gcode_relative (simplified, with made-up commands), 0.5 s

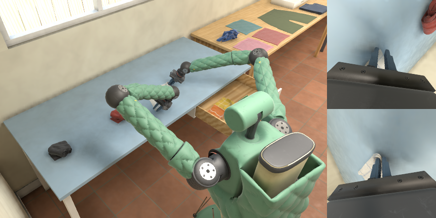R 975 -157 820, 45 37 -81, -51 -64 -57, 6. L 773 88 823, 44 36 -82, 63 52 57, 18. Base. Camera -438 757 2031, 64 -39 -66, -52 -85 -1

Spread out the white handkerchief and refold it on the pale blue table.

T1 G91 G1 X1.7 Y2.8 Z2.6 A0.0 B0.0 C0.0 S18.2
T2 G91 G1 X2.7 Y2.3 Z1.8
